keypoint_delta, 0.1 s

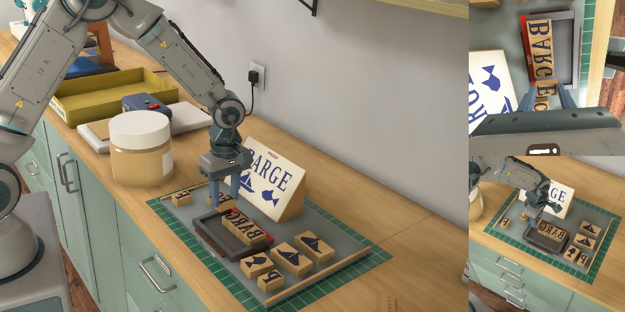R -13 607 927, -1 100 0, -82 -1 -57, 44. Base. Camera 1561, 1 47 88, 100 -2 0

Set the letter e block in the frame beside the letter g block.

R501503501495499496505499503 B500500500
